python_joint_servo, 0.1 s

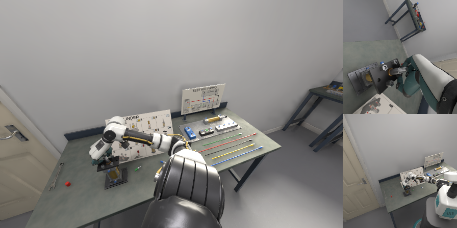R joints 8 49 114 71 -77 -48, 451 -337 1020, 23 -11 -97, 43 90 1, 2, tips 15 35 107, 19 58 108, 7 45 63, -10 42 56, -22 42 51. Torso joints 444. Base. Head -74 35. Camera 15 -91 1564, 22 -79 -57, -96 -27 0
arm.servo_j([0.139, 0.863, 1.995, 1.243, -1.339, -0.839])
arm.gripper.move(0.002)
arm.move_thumb(0.015, 0.035, 0.107)
arm.move_index(0.019, 0.058, 0.108)
arm.move_middle(0.007, 0.045, 0.063)
arm.move_ring(-0.010, 0.042, 0.056)
arm.move_little(-0.022, 0.042, 0.051)
torso.move(0.444)
base.move(0.000, 0.000, 0.000)
head.move(-1.300, 0.608)

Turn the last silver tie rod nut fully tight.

arm.servo_j([0.113, 0.860, 2.031, 1.173, -1.310, -0.736])
arm.gripper.move(0.000)
arm.move_thumb(0.022, 0.061, 0.086)
arm.move_index(0.024, 0.034, 0.088)
arm.move_middle(0.007, 0.045, 0.062)
head.move(-1.299, 0.608)
